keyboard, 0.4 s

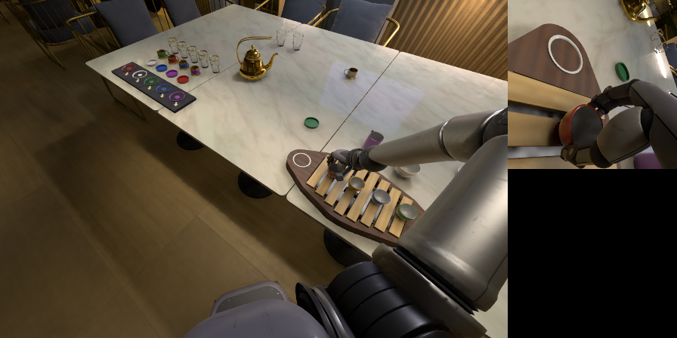R 290 588 410, 7 100 0, -26 2 96, 46, tips 14 8 105, 18 67 105, 3 67 106, -8 34 55. Base. Head -15 55. Camera 675, 0 82 57, 100 0 0

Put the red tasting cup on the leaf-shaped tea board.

> f7 x15
